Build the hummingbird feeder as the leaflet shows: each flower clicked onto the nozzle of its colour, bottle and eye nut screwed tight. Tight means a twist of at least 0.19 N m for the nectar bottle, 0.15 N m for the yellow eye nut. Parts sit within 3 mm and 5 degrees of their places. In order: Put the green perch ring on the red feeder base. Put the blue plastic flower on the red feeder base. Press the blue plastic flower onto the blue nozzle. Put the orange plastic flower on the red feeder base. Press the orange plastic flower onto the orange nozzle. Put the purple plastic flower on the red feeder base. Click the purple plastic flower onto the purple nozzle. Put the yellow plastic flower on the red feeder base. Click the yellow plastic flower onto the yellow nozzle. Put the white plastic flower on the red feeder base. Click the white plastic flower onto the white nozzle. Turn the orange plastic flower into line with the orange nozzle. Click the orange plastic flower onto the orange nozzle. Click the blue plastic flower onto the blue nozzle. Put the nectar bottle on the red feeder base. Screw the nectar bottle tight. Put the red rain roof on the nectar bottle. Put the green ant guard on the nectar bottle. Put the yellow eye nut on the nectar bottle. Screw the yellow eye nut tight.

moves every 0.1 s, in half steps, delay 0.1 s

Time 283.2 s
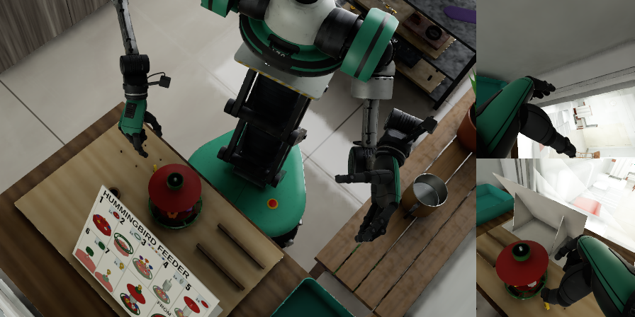C564 R474844426540590481458500409038t515511624i515583625m507544574r490540566l479539559e449793540 L577741340412490453458469585096t515512623i521394624m504394625r487393622l472396602e616821403

R486590545511452535500
R498600524507452533500
R510602503503452530500
R519604486499454528500
R522600476498458524500
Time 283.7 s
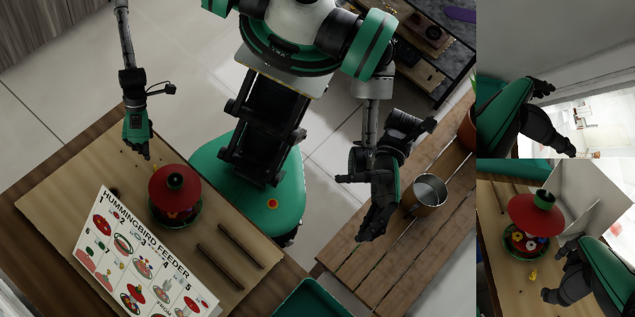C564 R472869433515599499500499400038t515511624i515583625m507544574r490540566l479539559e450798539 L577741340412490453458469585096t515512623i521394624m504394625r487393622l472396602e616821403

R522586476498464520500
R518566482496472518500
R511536491497484510500
R502512498
R500500500
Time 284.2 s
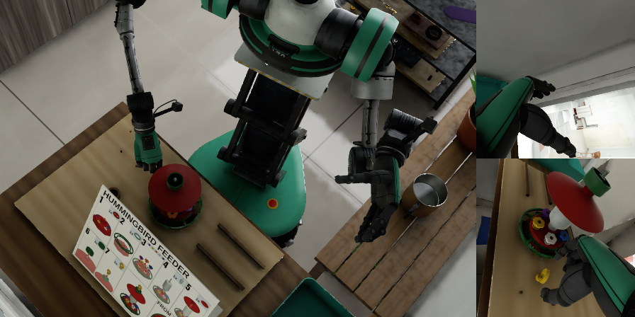C564 R476886429501600499524499403038t515511624i515583625m507544574r490540566l479539559e452811530 L577741340412490453458469585096t515512623i521394624m504394625r487393622l472396602e616820403

hold
R500502500t500503500i500497500
R500516500500500502500t500505500i500495500e499500492
R500532500e503510490
R500536500t500504500i500495500e505514492
R500532500t500504500i500496500
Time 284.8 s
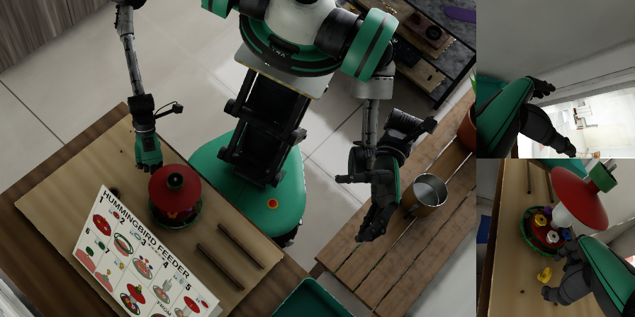C564 R476890429500600499525499403032t515515624i515579625m507544574r490540566l479539559e452812529 L577741340412490453458469585096t515512623i521394624m504394625r487393622l472396602e616821403

R500518500
Rt500503500i500496500
Rt500509499i501489498m500500498r500500498l500500499
Rt500501500i500498500m499500500r500500501l500500501
Rt499500500i500499500r500500501
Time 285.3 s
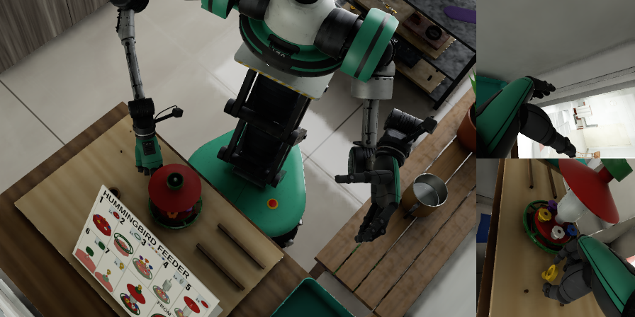C564 R476894429500600499524499403018t515523624i516568625m507544573r490540565l479539559e453814529 L577741340412490453458469585096t515512623i521394624m504394625r487393622l472396602e616821403

Rt500502501i500498501r500500501
Rt500504500i500496500m500500501
Rt500505500i499495500
Rt500505500i500495500
Rt500503499i500497499
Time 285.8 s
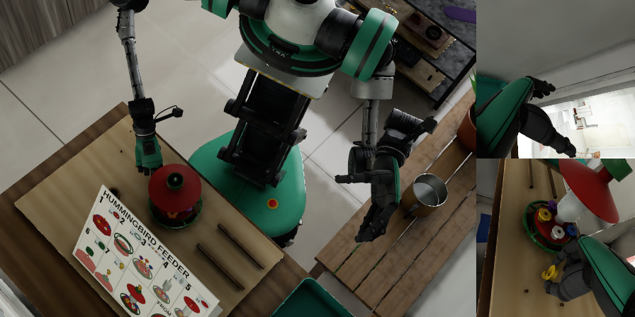C564 R476894429500600499524499403016t515524624i515567626m506544574r490540566l479539560e453814529 L577741340412490453458469585096t515512623i521394624m504394625r487393622l472396602e616821403

Rt500508498i501492498m500500498r500500498l500500498
Rt501514496i502486495m500500497r500500497
R498496500t501516496i502485496m500500497r500500497l501500497
R490478497500494498500i502485496m500500497r500500497
R477460492500486498500t501516496m500500497r500500497l501501497
